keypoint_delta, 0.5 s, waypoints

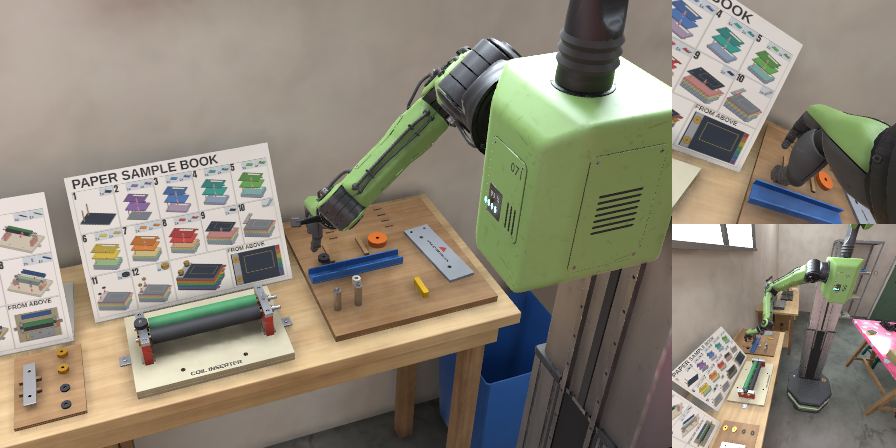R -61 933 1256, -14 97 19, -19 -21 96, 21, tips 14 22 125, 15 72 126, 7 44 74, -10 40 66. Base. Camera 1052, -1 58 81, 100 1 0

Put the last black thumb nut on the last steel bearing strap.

R497498545551499505521507483t500500500i500500500m500500500r500500500 B500500500
